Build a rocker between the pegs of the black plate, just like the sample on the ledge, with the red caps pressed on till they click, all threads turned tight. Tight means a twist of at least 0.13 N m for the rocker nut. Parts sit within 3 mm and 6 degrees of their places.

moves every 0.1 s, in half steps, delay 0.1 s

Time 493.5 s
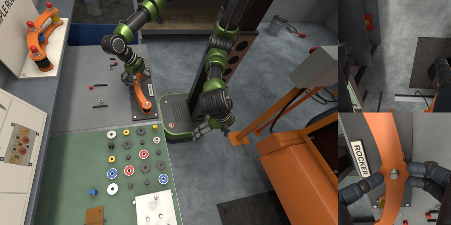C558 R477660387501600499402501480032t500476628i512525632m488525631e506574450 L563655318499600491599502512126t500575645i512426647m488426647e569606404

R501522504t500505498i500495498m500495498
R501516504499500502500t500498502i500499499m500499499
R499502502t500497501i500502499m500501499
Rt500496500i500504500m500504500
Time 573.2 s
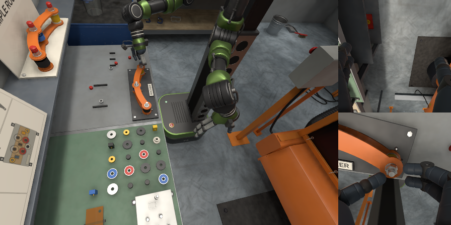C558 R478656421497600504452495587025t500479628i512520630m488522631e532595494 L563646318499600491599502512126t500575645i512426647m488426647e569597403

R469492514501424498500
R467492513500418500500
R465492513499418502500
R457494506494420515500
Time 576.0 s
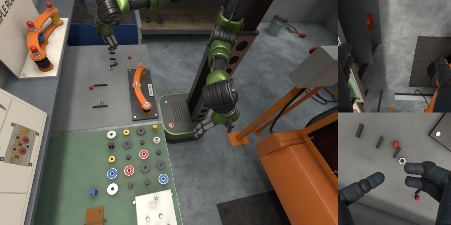C558 R436648437501600501577500436028t500477629i512522630m488522631e515587481 L563646318499600491599502512126t500575645i512426647m488426647e569597404

R487496509499464502500
R494496507499478502500
hold
hold
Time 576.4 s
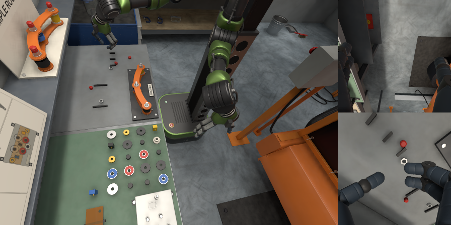C558 R433647438500600501590500457028t500477629i512522630m488522631e516589484 L563646318499600491599502512126t500575645i512426647m488426647e569597403

R501500502
hold
B500501500
B500508500
B500520501
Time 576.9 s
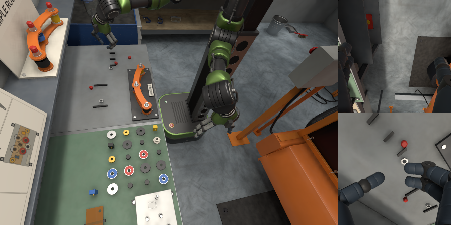C558 R433647438500600501591501458028t500477629i512522630m488522631e516589484 L563646318499600491599502512126t500575645i512426647m488426647e569597403

B500527501
B500524501
B500513500
hold
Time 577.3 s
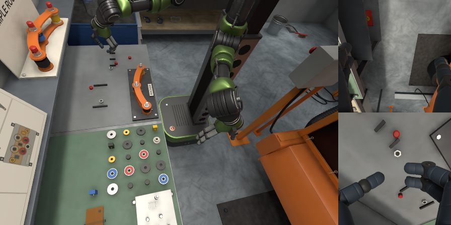C558 R434647428500600501591501458028t500477629i512522630m488522631e518589475 L565647308499600491599502512126t500575645i512426647m488426647e571597394

hold
hold
hold
hold
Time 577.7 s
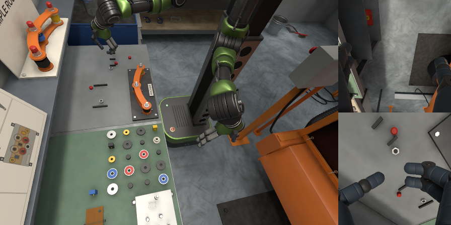C558 R434647429500600500591500458028t500477629i512522630m488522631e519589474 L565646308499600491599502512126t500575645i512426647m488426647e571597394

hold
hold
hold
hold
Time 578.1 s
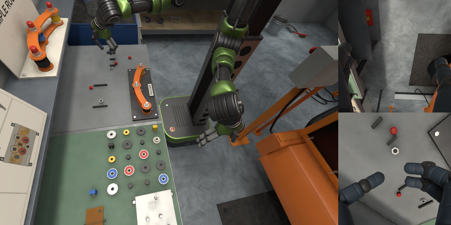C558 R435647427500600501591501458028t500477629i512522630m488522631e518589474 L565647307499600492599502512126t500575645i512426647m488426647e571597393

hold
hold
R502524501
R502550499
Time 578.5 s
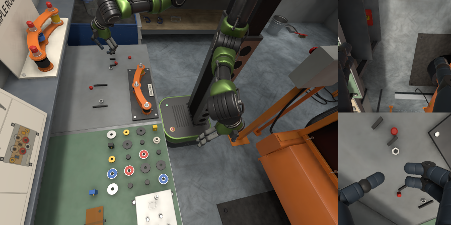C558 R435647428500600500591501458028t500477629i512522630m488522631e518589474 L565646308499600491599502512126t500575645i512426647m488426647e571597393

R502576501
R501586502498500499500
R501580504
R501564504
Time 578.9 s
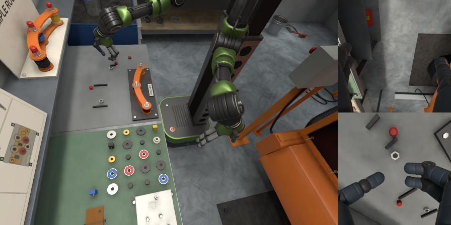C558 R435659427500600501591500458028t500477629i512522630m488522631e517588473 L565647307499600491599502512126t500575645i512426647m488426647e571597393

R503538505
hold
hold
R502498501
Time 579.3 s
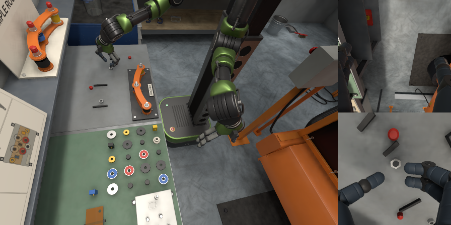C558 R435668428500600500591500458028t500477629i512522630m488522631e516587472 L565646308499600491599502512126t500575645i512426647m488426647e571597393

hold
R499502502
R500526500
R502548501
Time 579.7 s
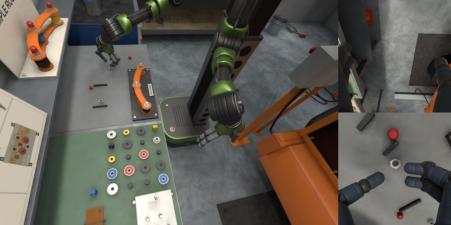C558 R434668428500600500591500458028t500477629i512522630m488522631e515587472 L565646307499600491599502512126t500575645i512426647m488426647e571597393

R502556501500498500500
R504550501t500504500i500496500m500496500
R502530501t500505500i500495500m500495500
R503516503t500505500i500495500m500495500
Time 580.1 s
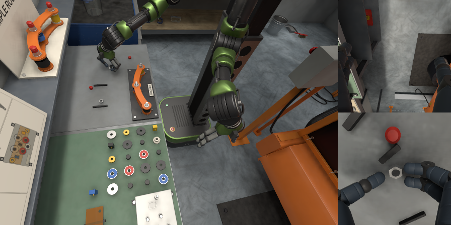C558 R435678427500600500591500459024t500479629i512520630m488520631e512585469 L565646307499600491599502512126t500575645i512426647m488426647e571597393

R501502502498500501500t500505500i500495500m500495500
R503502503t500504500i500495500m500495500
Rt500504500i500495500m500495500
Rt500499500i500501500m500495500
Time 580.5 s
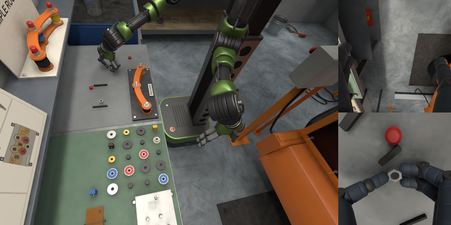C558 R434679427500600499591500459014t500483629i512515631m488514631e511584469 L565646308499600491599502512126t500575645i512426647m488426647e571597393

Ri500501499m500495500
Rt500500501i500499499m500500499
Rt500503500i500497499m500500499
R503500503t500505498i500495498m500498498
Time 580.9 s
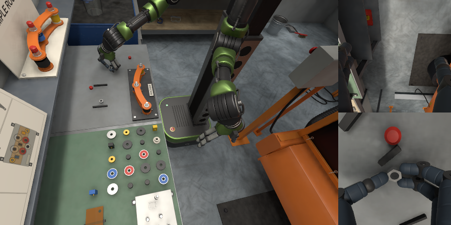C558 R434679427500600499591500459013t500483629i512515630m488511631e511585469 L565647307499600491599502512126t500575645i512426647m488426647e571597393

R504490501i500496499
R506478500
R510468493t500503499
R521468485i500496498
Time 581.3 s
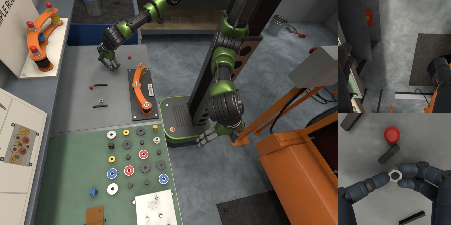C558 R435677427500600499591500459011t500484628i512515631m488511630e512585469 L565646307499600491599502512126t500575645i512426647m488426647e571597393

R539466468
R556460450501498498500
R571454435
R578448427499498498500
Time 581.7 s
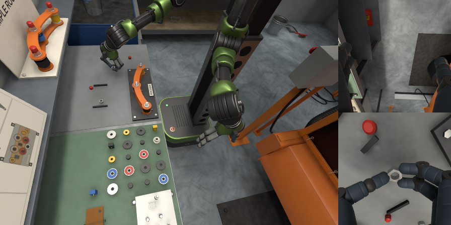C558 R442670420500600500592500460011t500484629i512515631m488511630e517587470 L565646307499600491599502512126t500575645i512426647m488426647e571597393

R583448424499498498500
R585448423499498498500
R585448423499498498500
R585452423499498496500
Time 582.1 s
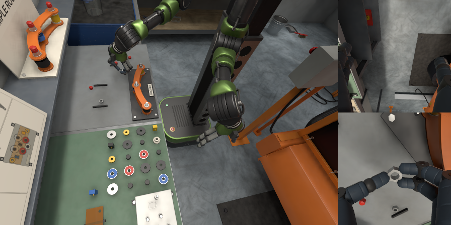C558 R457661406501600499592499461011t500484629i512515631m488511630e524589467 L565646307499600491599502512126t500575645i512426647m488426647e571597393

R584458420499498496500
R583468422
R571490435499498498500
R553510453
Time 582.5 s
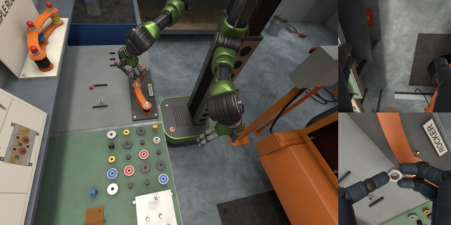C558 R472654391502600499592497462011t500484629i512515631m488511630e528587462 L565646307499600491599502512126t500575645i512426647m488426647e571597393

R532516476
hold
hold
hold
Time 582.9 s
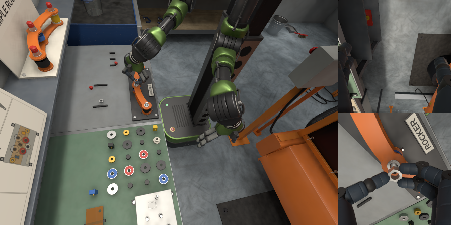C558 R477656386503600499593497462011t500484629i512515631m488511630e529586458 L565646307499600491599502512126t500575645i512426647m488426647e571597393

Ri500495497m500499500
hold
hold
R500498500
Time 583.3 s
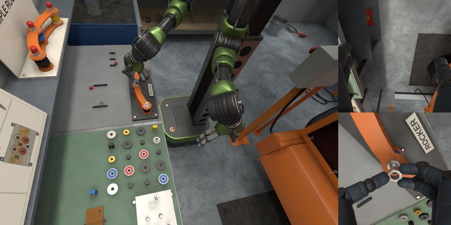C558 R477656386503600498593496462011t500484629i512514631m488511630e529586458 L565646307499600491599502512126t500575645i512426647m488426647e571597393

R501498498
hold
hold
hold
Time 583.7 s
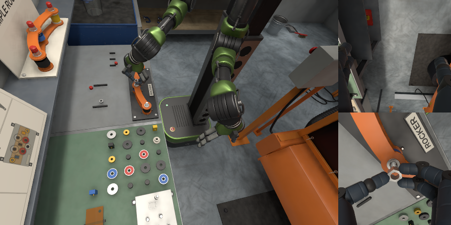C558 R477656386503600498593496462011t500484629i512514631m488511630e529586457 L565646307499600491599502512126t500575645i512426647m488426647e571597393

R501502504
R501504504
R500506506
R501508504
R501510504
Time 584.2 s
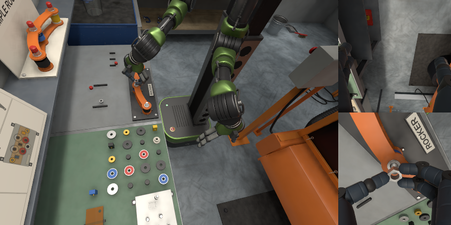C558 R477657386503600498593496462011t500484629i512514630m488511630e529586457 L565646307499600491599502512126t500575645i512426647m488426647e571597393

R501510502
R501508502
R501508502
R501510502
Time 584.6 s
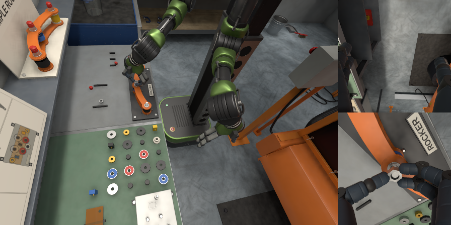C558 R477659386503600498593496462011t500484629i512514630m488511630e529585457 L565646307499600491599502512126t500575645i512426647m488426647e571597393

R501508502
R501506502
hold
hold
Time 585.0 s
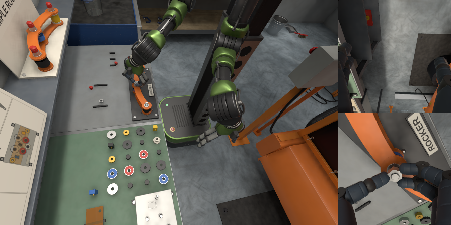C558 R477661386503600498593496462011t500484629i512515630m488511630e528585457 L565646307499600491599502512126t500575645i512426647m488426647e571597393

R501502504499504498500i500494497m500498499
R502502507499514496500t500505498i500493496m500497498
R502502507499550498500
R502502507501588498500
R502502507500614500500i500493497
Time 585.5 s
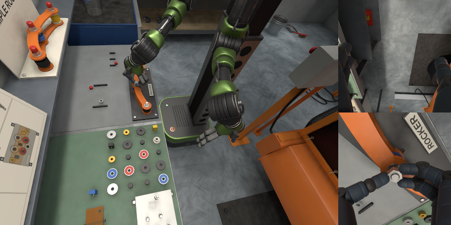C558 R477661386505600497590495457011t500485628i512514630m488511630e527584455 L565647307499600491599502512126t500575645i512426647m488426647e571597393

R504502507500624500500
R505500506502626501500
R505500506502626499500
R505500506501626498500
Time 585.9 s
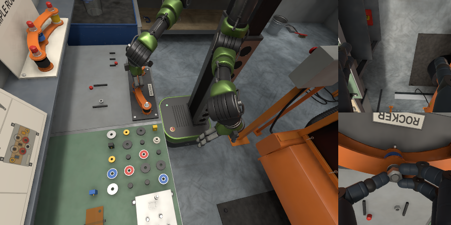C558 R477661386501600494533494406011t500485628i512514630m488511630e521577446 L565646307499600491599502512126t500575645i512426647m488426647e571597393

R505500506501626498500
R505500504501626498500
R505500504501626498500
R506500502501626498500
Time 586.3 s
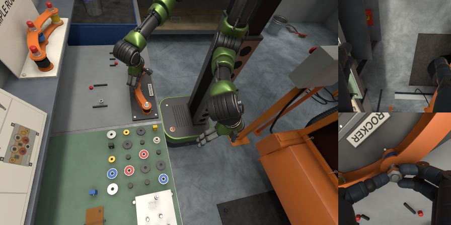C558 R477661387497600495456494410011t500485628i512514630m488511630e513570441 L565646307499600491599502512126t500575645i512426647m488426647e571597393

R506500502501626498500
R506500502499624498500
R504502499498624499500
R504502499498626499500
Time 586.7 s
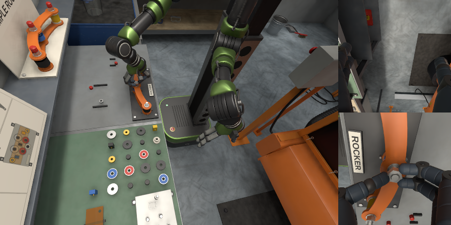C558 R477661387494600499406494468011t500485628i512514630m488511630e511573447 L565646308499600491599502512126t500575645i512426647m488426647e571597393

R502502499498626499500
R502502499498626499500
R501500498498626499500
R501502498498626499500
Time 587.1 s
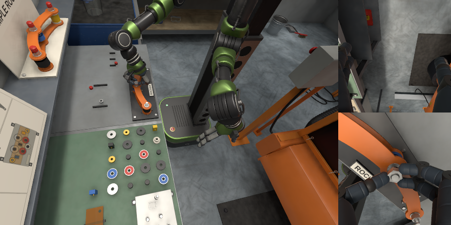C558 R477661387495600503406494535011t500485628i512514630m488511630e516582458 L565646308499600491599502512126t500575645i512426647m488426647e571597393

R500502500498626501500
R500502500498626501500
R498502499498626501500
R498502501498624501500
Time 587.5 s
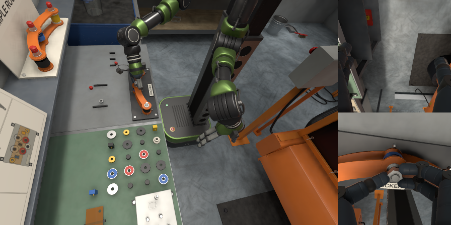C558 R477661387499600507468494594011t500485628i512514630m488511630e524589467 L566646307499600491599502512126t500575645i512426647m488426647e571597393

R498500501499616504500t500504498i500494497m500497499
R498500501499578504500t500501500i500498499m500499500
R498500501497528503500t500499500i500501500m500501500
R499500502498466501500t500498500i500502500m500502500
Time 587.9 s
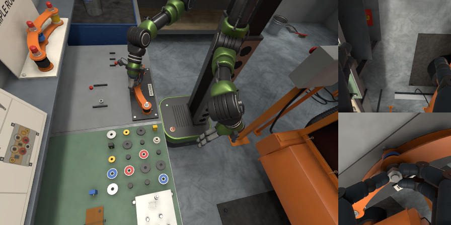C558 R477661387503600506535493593011t500484628i512514630m488511630e530591471 L566646307499600491599502512126t500575645i512426647m488426647e571597393

R501502502499418502500t500497500i500503500m500503500
R501500502499388502500t500497500i500504500m500504500
R500498500498374499500t500497500i500502500
R502496499498368499500i500501500
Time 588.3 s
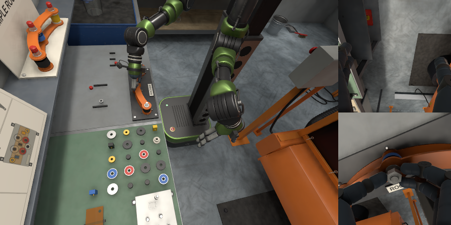C558 R477662387501600506508494599017t500482629i512517630m488513630e528590470 L565646307499600491599502512126t500575645i512426647m488426647e571597393

R502496499498368499500
R504496501498368499500t500501500m500503500
R501496502499368498500t500501500i500501500m500503500
R501496502501366498500m500503500
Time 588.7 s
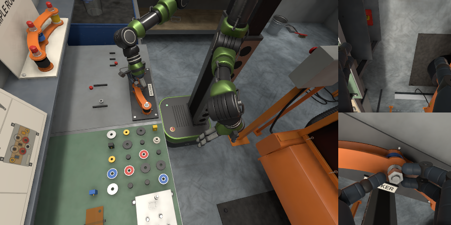C558 R477662387496600505433494574021t500479629i512518630m488516630e520585462 L565646307499600491599502512126t500575645i512426647m488426647e571597393

R501496502501366498500t500500501
R503498505502368499500i500501501
R503498505502368499500
R503496505502368501500
